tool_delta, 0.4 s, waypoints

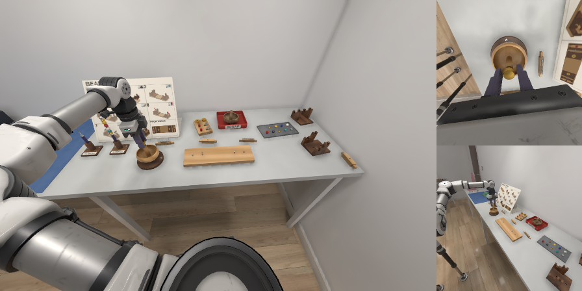R -314 406 446, 1 100 0, -18 0 98, 31. Camera 518, 0 69 72, 100 0 0

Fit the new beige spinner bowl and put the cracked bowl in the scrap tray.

R500500500500499404477
